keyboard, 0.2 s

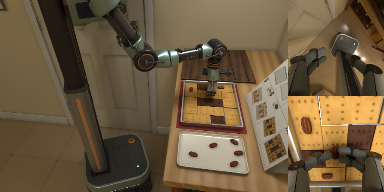R 281 702 886, 0 100 0, -15 0 -99, 12, tips 0 -17 129, 12 13 130, -12 12 130. L -161 632 1307, 0 100 0, 55 0 -83, 45, tips 0 32 145, 12 -30 146, -12 -30 146. Base. Camera 728, -4 62 78, 100 6 0

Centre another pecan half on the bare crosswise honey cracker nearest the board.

R> f7 s1 q1 x2
